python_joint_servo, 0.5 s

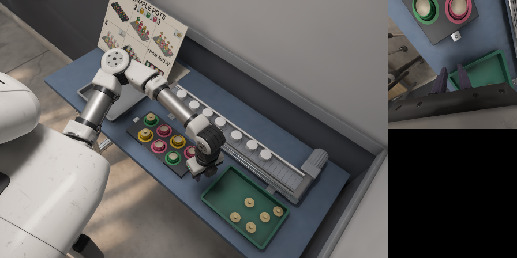R joints -10 107 86 122 73 85 13, 487 -319 83, 0 1 -100, 83 -55 -1, 24. Torso joints 625. Base. Camera 39 -418 1004, 54 18 -82, 42 -91 8
arm.servo_j([-0.180, 1.866, 1.508, 2.122, 1.281, 1.476, 0.223])
arm.gripper.move(0.024)
torso.move(0.625)
base.move(0.000, 0.000, 0.000)

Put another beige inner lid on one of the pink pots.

arm.servo_j([0.197, 1.860, 1.595, 1.839, 1.291, 1.479, 0.141])
